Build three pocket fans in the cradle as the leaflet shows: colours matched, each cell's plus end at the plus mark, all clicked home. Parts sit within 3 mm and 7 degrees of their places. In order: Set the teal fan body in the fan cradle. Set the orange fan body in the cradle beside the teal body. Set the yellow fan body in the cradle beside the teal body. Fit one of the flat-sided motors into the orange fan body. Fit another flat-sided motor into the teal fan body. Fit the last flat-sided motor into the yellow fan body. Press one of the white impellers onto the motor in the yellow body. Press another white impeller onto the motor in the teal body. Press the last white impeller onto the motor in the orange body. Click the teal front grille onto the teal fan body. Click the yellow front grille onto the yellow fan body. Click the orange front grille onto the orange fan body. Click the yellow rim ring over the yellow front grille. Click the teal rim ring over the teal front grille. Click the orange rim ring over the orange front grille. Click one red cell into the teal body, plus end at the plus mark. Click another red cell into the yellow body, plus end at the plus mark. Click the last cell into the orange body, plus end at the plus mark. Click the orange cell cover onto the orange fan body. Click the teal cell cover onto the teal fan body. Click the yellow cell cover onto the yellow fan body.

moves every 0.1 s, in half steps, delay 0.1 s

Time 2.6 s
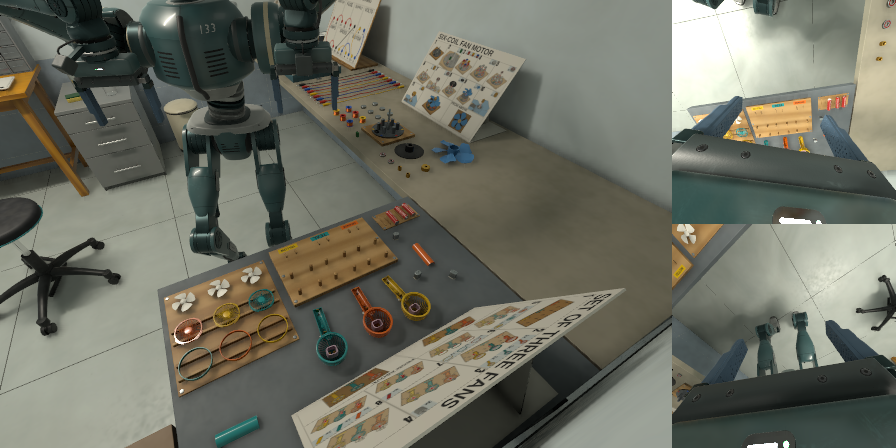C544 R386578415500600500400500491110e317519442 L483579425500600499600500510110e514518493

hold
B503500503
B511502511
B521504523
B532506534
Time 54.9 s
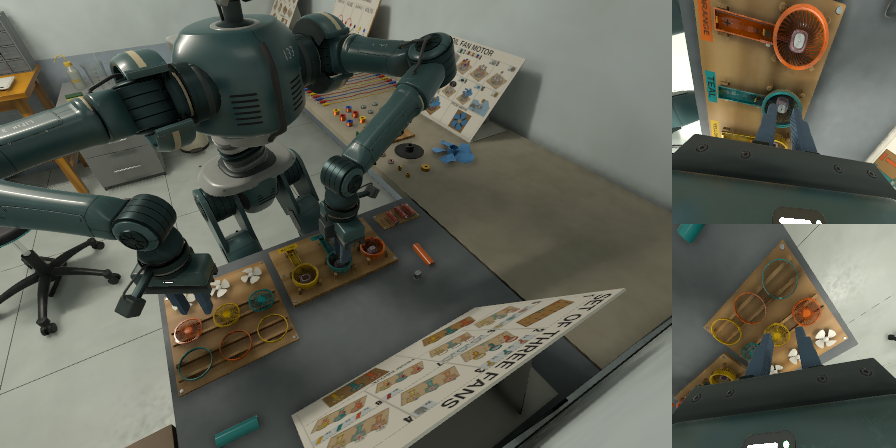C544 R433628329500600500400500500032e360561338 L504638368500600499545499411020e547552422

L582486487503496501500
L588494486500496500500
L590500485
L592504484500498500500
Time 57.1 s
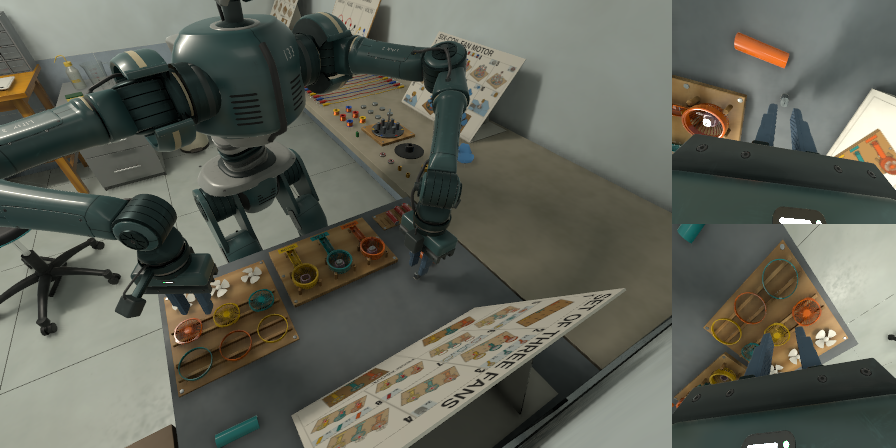C544 R433628329500600500400500500032e360561338 L543643362500600500551500414020e556560431

L503522503500498500500
L503516501
L500510500
L499506498
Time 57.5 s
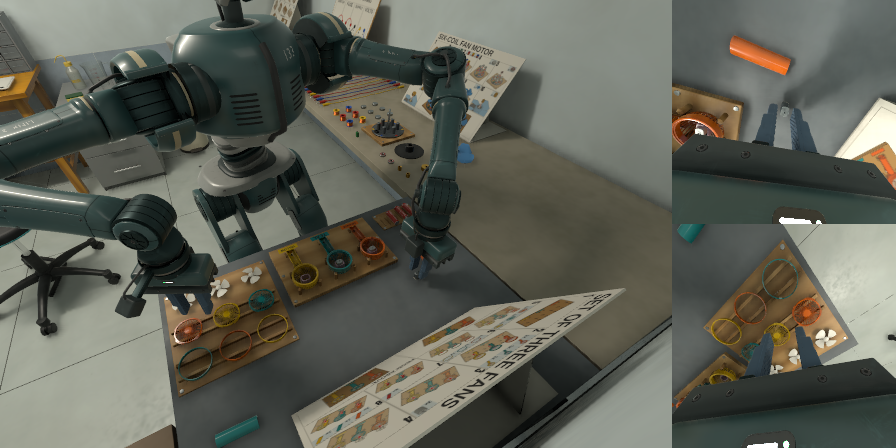C544 R433628329500600500400500500032e360561338 L544647363500600500552500415020e556562431

L500504500
hold
hold
hold
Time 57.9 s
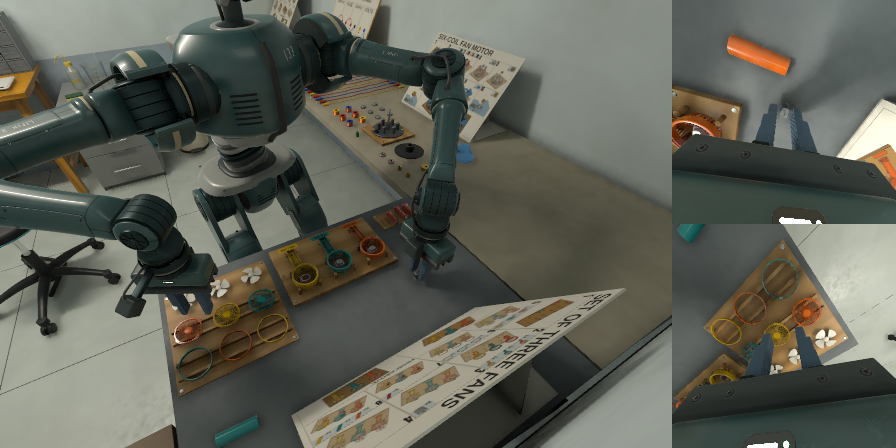C544 R433628329500600500400500500032e360561338 L544648363500600500552500415020e556563431

L500500500500500500480
hold
hold
hold
hold
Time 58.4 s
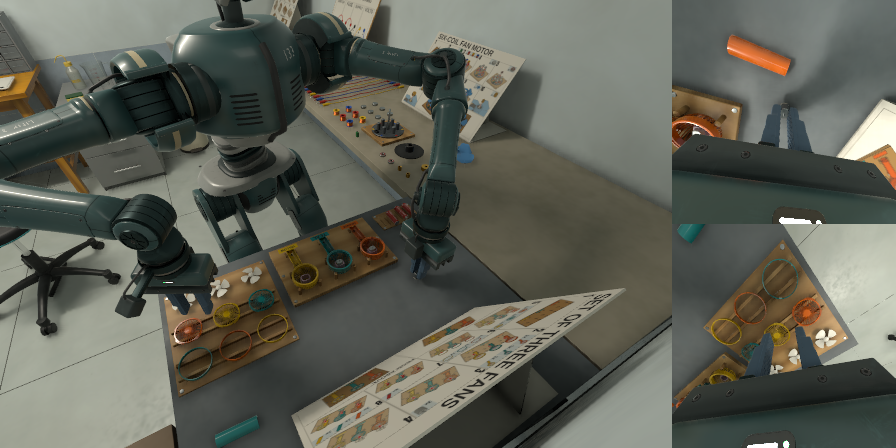C544 R433628329500600500400500500032e360561338 L544648363500600500552500415011e556563431

hold
L500486500
L500464500
L482448497
L453444497500502500500e491458491
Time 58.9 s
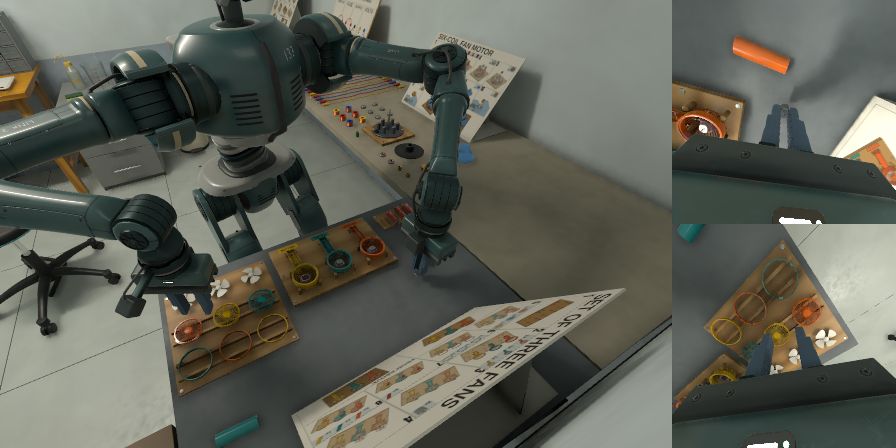C544 R433628329500600500400500500032e360561338 L543642363500600499553499415011e556559432

L425456496
L406474495503504501500
L395490495
L392498494500502500500
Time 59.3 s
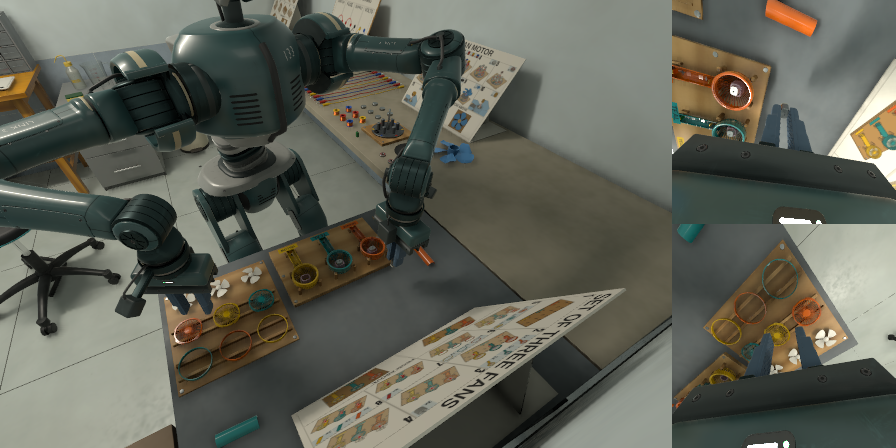C544 R433628329500600500400500500032e360561338 L526635362500600500551500414011e553554428

L392500494500502500500
L392498494500504500500
L392500494
L392502494500504500500
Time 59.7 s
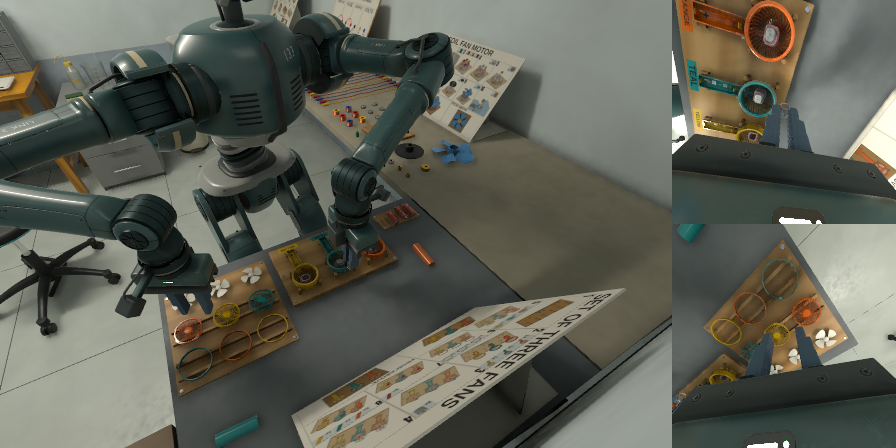C544 R433628329500600500400500500032e360561337 L499635360501600500549500413011e541552416

L403506494
L418512494499502503500
L442516496499502503500
L470518497500504500500
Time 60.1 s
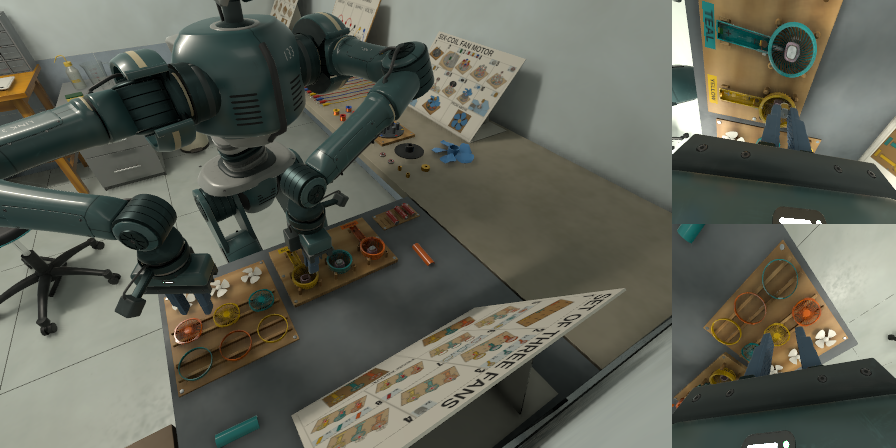C544 R433628329500600500400500500032e360561337 L482637358500600500547500412011e532554409

L489518499
L498512501
L500504500
hold
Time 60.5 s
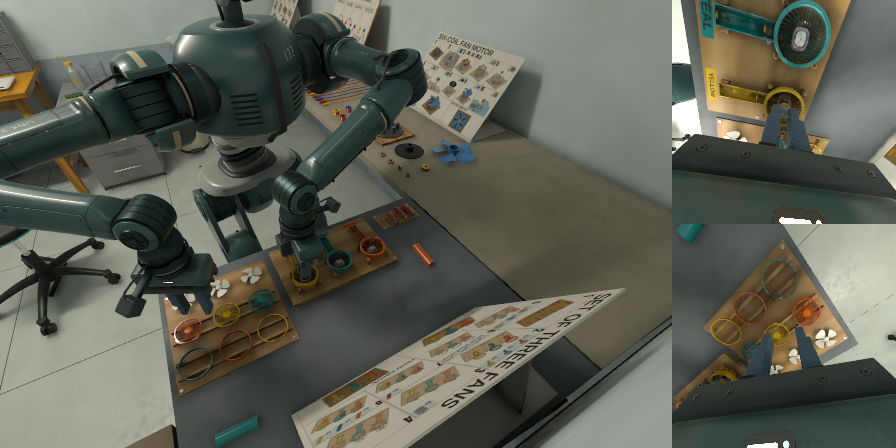C544 R433628329500600500400500500032e360561338 L480640358500600500546500411011e529556407

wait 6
L500502500
L501504502500502500500
L499506503
L500506500
L500508500
